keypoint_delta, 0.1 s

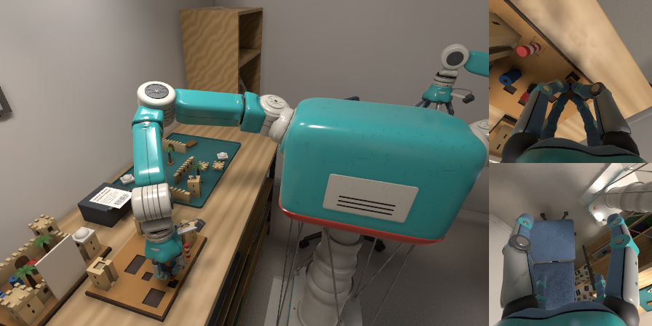R 652 371 862, 0 100 0, -96 0 27, 126, tips 0 -73 123, 72 0 123, 0 72 123, -72 0 123. L -174 562 393, 1 100 0, 96 -1 -29, 9, tips 0 11 123, 11 0 122, 0 -12 123, -12 0 123. Base. Camera 632, 1 54 84, 100 -1 0

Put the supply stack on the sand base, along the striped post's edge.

R500500500 L501516497491500502508500497t500491495i489500494m500512494r512500494 B500500500
